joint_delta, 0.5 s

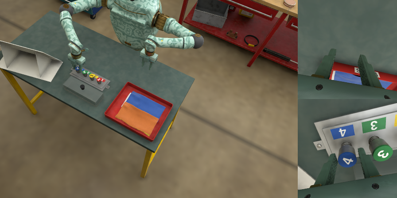R joints 109 26 -104 80 117 -90 81, 616 -147 904, 16 0 -99, 1 100 0, 42. L joints 137 70 -115 136 127 -100 94, 398 281 978, 15 -1 -99, 0 100 -1, 44. Torso joints 245. Base. Camera 1377 665 2271, -49 -16 -85, -45 89 9

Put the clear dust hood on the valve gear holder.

R528501508497535469504500 B500500500
